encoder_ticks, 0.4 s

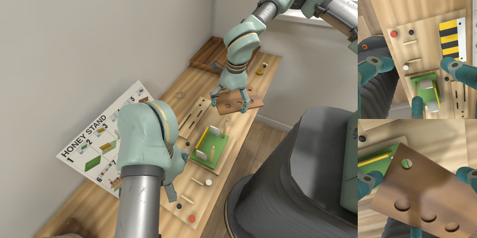R joints 109 28 -106 112 -104 93 9, 440 -96 241, 0 0 -100, -72 -69 0, 110, tips 0 -58 147, 57 31 147, -58 31 147. L joints 104 52 -91 109 -119 119 34, 459 273 290, 0 0 -100, 96 29 0, 70, tips 0 43 147, 37 -21 147, -37 -21 147. Torso joints 364. Base. Camera 328 350 728, 39 -46 -80, -84 -54 -10
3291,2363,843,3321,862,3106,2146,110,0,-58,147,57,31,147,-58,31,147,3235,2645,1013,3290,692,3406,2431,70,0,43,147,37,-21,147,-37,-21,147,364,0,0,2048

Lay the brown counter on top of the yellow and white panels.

3260,2325,885,3295,837,3142,2582,96,0,-55,147,44,28,148,-46,28,148,3235,2645,1013,3290,692,3406,2431,70,0,43,147,38,-21,147,-38,-21,147,364,0,0,2048
